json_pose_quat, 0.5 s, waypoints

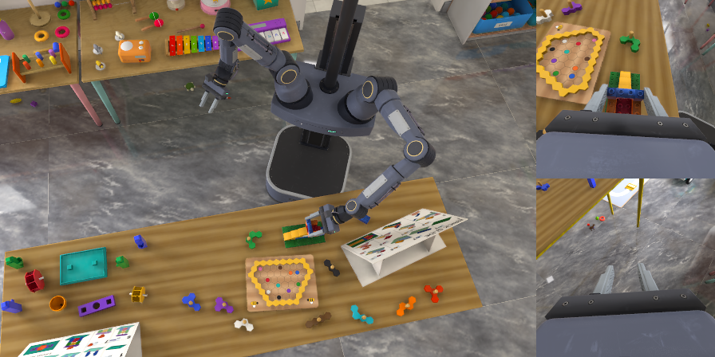R 216 -505 945, 66 -30 -68, -42 -91 0, 42. L 612 64 870, 30 -68 -67, -91 -40 0, 63. Base. Camera 1195 -6 2579, -40 -8 -91, -25 97 2
{"right": {"position": [0.216, -0.505, 0.945], "rotation": [0.084, 0.896, -0.197, 0.389], "gripper": 0.042}, "left": {"position": [0.612, 0.064, 0.870], "rotation": [0.223, 0.766, -0.498, 0.341], "gripper": 0.063}, "base": [0.000, 0.000, 0.000]}

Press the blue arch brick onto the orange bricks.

{"right": {"rotation": [0.086, 0.897, -0.196, 0.387]}, "left": {"position": [0.611, 0.064, 0.863], "rotation": [0.219, 0.767, -0.499, 0.339], "gripper": 0.053}}
